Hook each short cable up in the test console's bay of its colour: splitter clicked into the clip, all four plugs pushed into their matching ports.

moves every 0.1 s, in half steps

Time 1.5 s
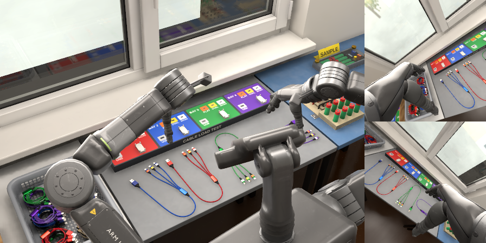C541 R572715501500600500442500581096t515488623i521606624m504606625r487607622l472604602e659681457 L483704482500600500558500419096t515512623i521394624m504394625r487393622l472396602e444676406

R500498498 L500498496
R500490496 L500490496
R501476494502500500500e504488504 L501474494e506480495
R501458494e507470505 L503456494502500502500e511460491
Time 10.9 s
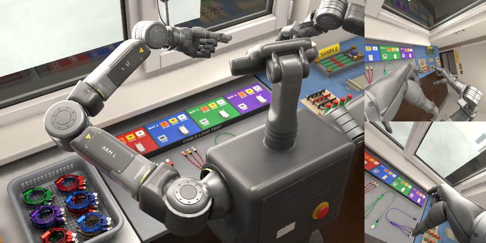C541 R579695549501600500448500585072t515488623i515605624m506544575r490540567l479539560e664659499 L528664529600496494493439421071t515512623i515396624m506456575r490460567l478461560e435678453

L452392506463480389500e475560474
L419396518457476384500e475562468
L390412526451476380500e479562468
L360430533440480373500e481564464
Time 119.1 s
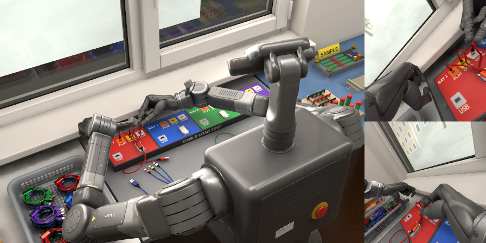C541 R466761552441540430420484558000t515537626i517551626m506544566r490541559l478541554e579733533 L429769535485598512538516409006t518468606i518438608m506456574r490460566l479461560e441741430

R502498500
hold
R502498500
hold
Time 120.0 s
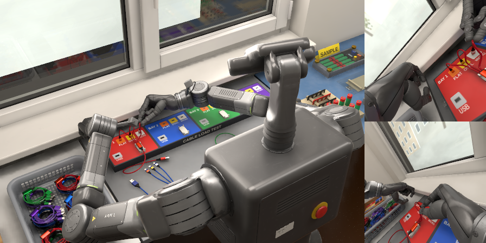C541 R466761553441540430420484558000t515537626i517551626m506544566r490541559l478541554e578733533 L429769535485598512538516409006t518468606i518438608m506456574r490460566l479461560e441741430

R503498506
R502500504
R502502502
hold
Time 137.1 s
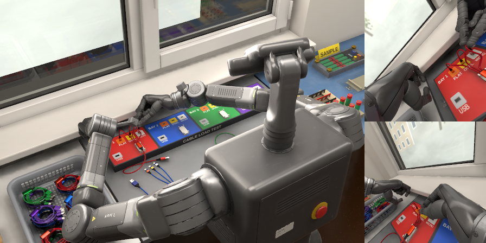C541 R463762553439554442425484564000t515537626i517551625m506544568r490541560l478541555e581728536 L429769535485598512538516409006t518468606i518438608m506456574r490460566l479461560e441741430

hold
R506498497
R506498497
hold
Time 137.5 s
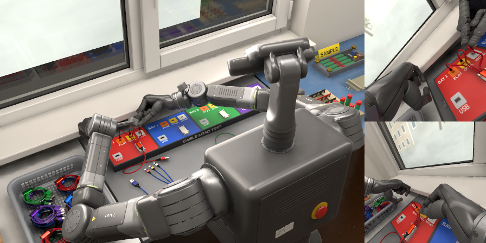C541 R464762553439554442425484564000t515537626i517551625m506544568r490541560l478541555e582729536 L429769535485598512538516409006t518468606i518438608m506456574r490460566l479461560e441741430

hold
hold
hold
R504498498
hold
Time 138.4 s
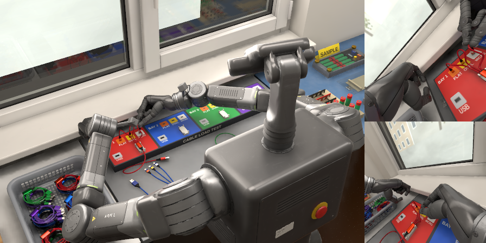C541 R464763553439554442425484564000t515538626i517551625m506544568r490541560l478541555e582729536 L429769535485598512538516409006t518468606i518438608m506456574r490460566l479461560e441741430

R502498500
hold
hold
hold
R502496498
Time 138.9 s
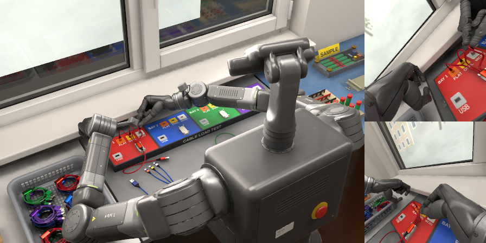C541 R464763553439554442425484564000t515538626i517551625m506544568r490541560l478541555e582729536 L429769535485598512538516409006t518468606i518438608m506456574r490460566l479461560e441741430

hold
R502494500
hold
hold
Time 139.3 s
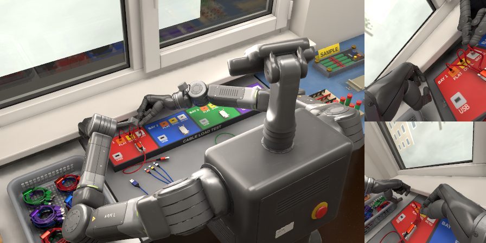C541 R464762553439554442425484564000t515538626i517551625m506544568r490541560l478541555e582729536 L429769535485598512538516409006t518468606i518438608m506456574r490460566l479461560e441741430

R502498498
hold
hold
R504498498
hold
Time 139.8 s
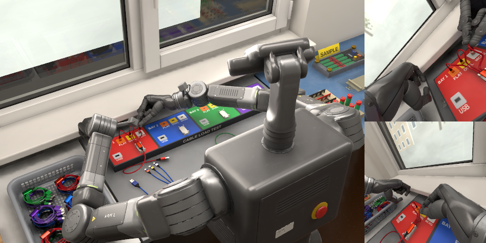C541 R464762553439554442425484564000t515538626i517551625m506544568r490541560l478541555e583729536 L429769535485598512538516409006t518468606i518438608m506456574r490460566l479461560e441741430

R506498499
hold
R506496499
hold
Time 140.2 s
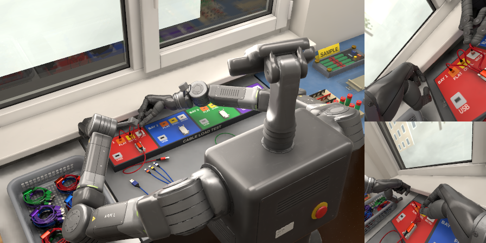C541 R465762553439554442425484564000t515538626i517551625m506544568r490541560l478541555e583729536 L429769535485598512538516409006t518468606i518438608m506456574r490460566l479461560e441741430

hold
R502498500
hold
hold
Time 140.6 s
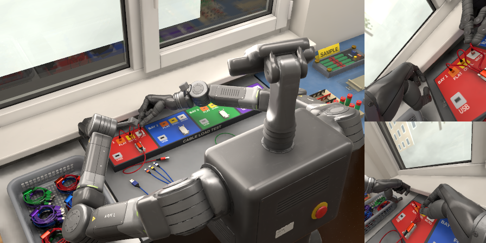C541 R465762553439554442425484564000t515538626i517551625m506544568r490541560l478541555e584729536 L429769535485598512538516409006t518468606i518438608m506456574r490460566l479461560e441741430

hold
R498496498
R494494499
R490494499
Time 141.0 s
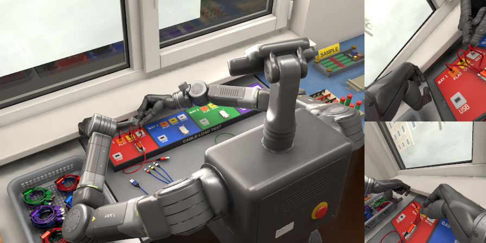C541 R464762553439554442425484564000t515537626i517551625m506544568r490541560l478541555e583729536 L429769535485598512538516409006t518468606i518438608m506456574r490460566l479461560e441741430

R490496497
R494496497
hold
hold
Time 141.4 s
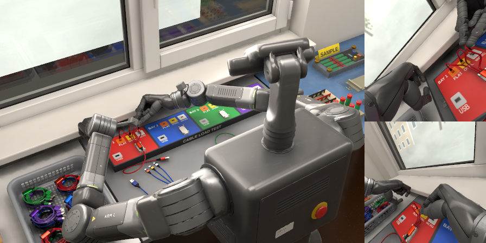C541 R463762553439554442425484564000t515537626i517551625m506544568r490541560l478541555e581728536 L429769535485598512538516409006t518468606i518438608m506456574r490460566l479461560e441741430

hold
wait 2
R504498498
R506498497
R506498497
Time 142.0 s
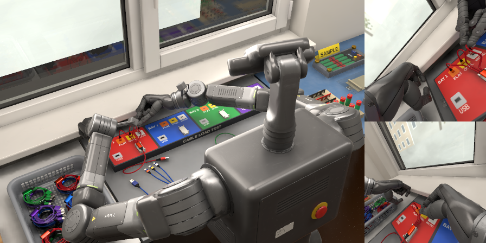C541 R463762553439554442425484564000t515537626i517551625m506544568r490541560l478541555e582728536 L429769535485598512538516409006t518468606i518438608m506456574r490460566l479461560e441741430

hold
hold
hold
R502498498
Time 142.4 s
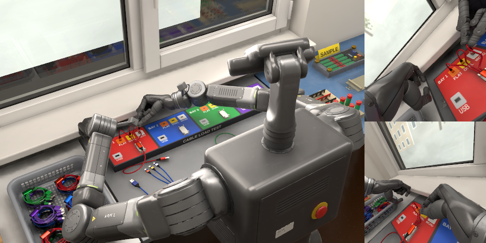C541 R463762553439554442425484564000t515537626i517551625m506544568r490541560l478541555e582728536 L429769535485598512538516409006t518468606i518438608m506456574r490460566l479461560e441741430

R504498498
hold
R504496498
R504496498
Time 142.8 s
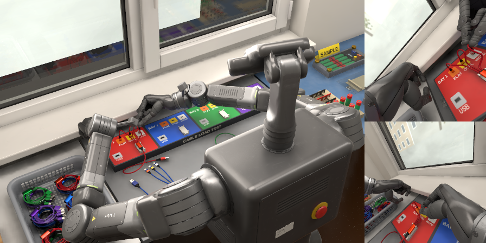C541 R464762553439554442425484564000t515537626i517551625m506544568r490541560l478541555e582729536 L429769535485598512538516409006t518468606i518438608m506456574r490460566l479461560e441741430

hold
R502498500
hold
hold
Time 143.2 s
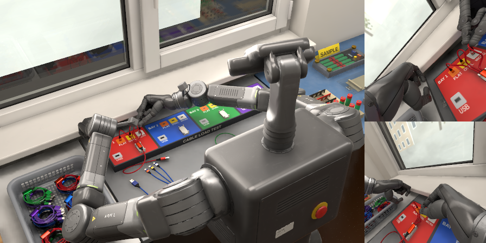C541 R464762553439554442425484564000t515537626i517551625m506544568r490541560l478541555e583729536 L429769535485598512538516409006t518468606i518438608m506456574r490460566l479461560e441741430

hold
hold
hold
R502498498
R502500498
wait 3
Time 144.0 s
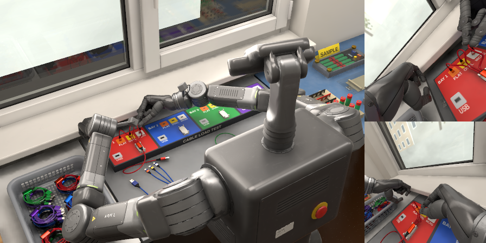C541 R464762553439554442425484564000t515537626i517551625m506544568r490541560l478541555e583729536 L429769535485598512538516409006t518468606i518438608m506456574r490460566l479461560e441741430

hold
R500496500
hold
hold
R502498500
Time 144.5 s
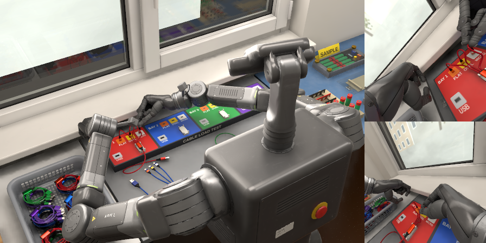C541 R464762553439554442425484564000t515537626i517551625m506544568r490541560l478541555e582729536 L429769535485598512538516409006t518468606i518438608m506456574r490460566l479461560e441741430

hold
hold
hold
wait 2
R502500498
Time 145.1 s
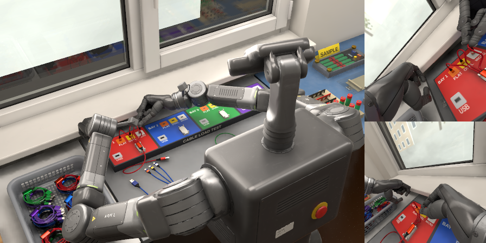C541 R464762553439554442425484564000t515537626i517551625m506544568r490541560l478541555e582729536 L429769535485598512538516409006t518468606i518438608m506456574r490460566l479461560e441741430

hold
hold
hold
hold
R500498500
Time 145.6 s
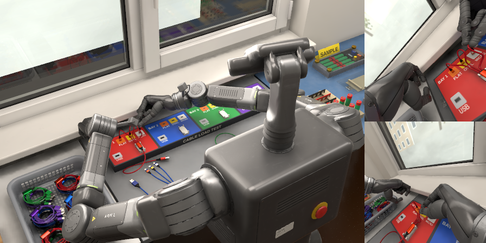C541 R464763553439554442425484564000t515538626i517551625m506544568r490541560l478541555e582729536 L429769535485598512538516409006t518468606i518438608m506456574r490460566l479461560e441741430

hold
hold
R502500500
hold
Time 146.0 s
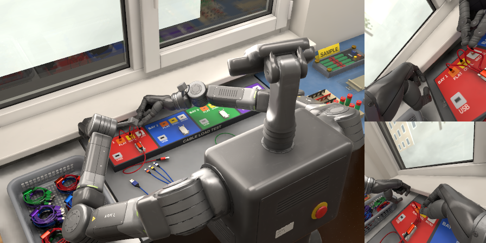C541 R463763553439554442425484564000t515538626i517551625m506544568r490541560l478541555e582729536 L429769535485598512538516409006t518468606i518438608m506456574r490460566l479461560e441741430

hold
hold
R502496498504492500500
R502496496508486499500
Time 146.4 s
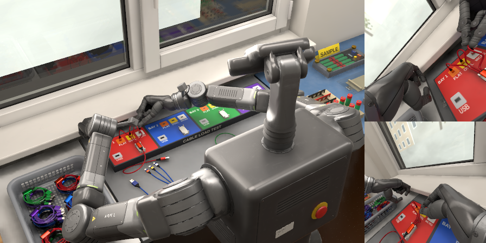C541 R464763553440555441424483562000t515538626i517551625m506544568r490541560l478541555e581729536 L429769535485598512538516409006t518468606i518438608m506456574r490460566l479461560e441741430

R502496496510484499500
R502498496510484501500
R502498496508484501500
R504498496508486501500
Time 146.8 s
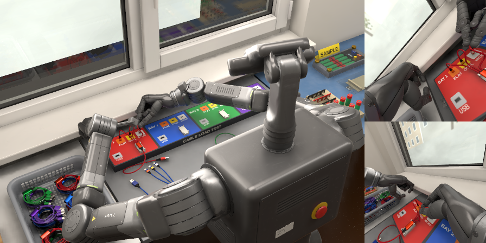C541 R464763552447558438417479552000t515538626i517551625m506544568r490541560l478541555e578729535 L429769535485598512538516409006t518468606i518438608m506456574r490460566l479461560e441741430

R502496498506490501500
hold
hold
hold
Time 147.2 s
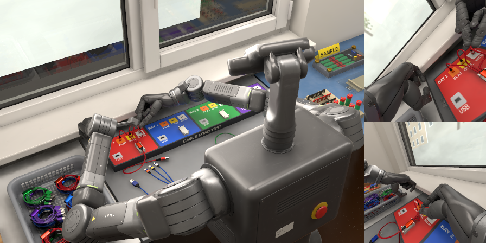C541 R464763552450560438415478547000t515538626i517551625m506544568r490541560l478541555e576729534 L429769535485598512538516409006t518468606i518438608m506456574r490460566l479461560e441741430

hold
hold
R502500498
hold
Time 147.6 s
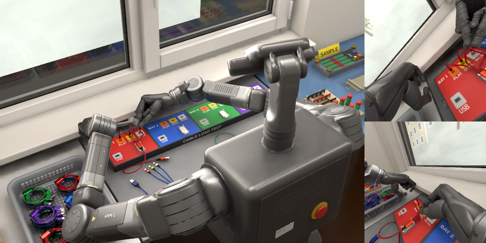C541 R464763552450560438415478548000t515538626i517551625m506544568r490541560l478541555e576729534 L429769535485598512538516409006t518468606i518438608m506456574r490460566l479461560e441741430

R502500498
hold
hold
hold
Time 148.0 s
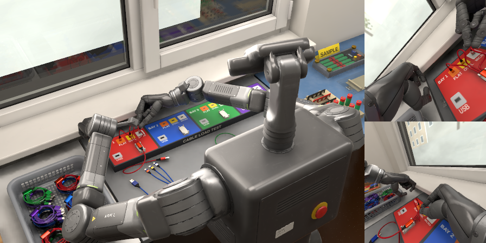C541 R464763552450560438415478548000t515538626i517551625m506544568r490541560l478541555e576729534 L429769535485598512538516409006t518468606i518438608m506456574r490460566l479461560e441741430

R504498498
hold
R504498498
R504498498
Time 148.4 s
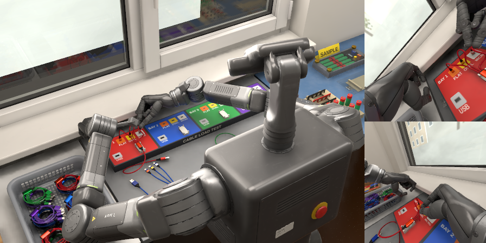C541 R464763552450560438415478548000t515538626i517551625m506544568r490541560l478541555e576729534 L429769535485598512538516409006t518468606i518438608m506456574r490460566l479461560e441741430

R504498498
hold
hold
hold
R502496498
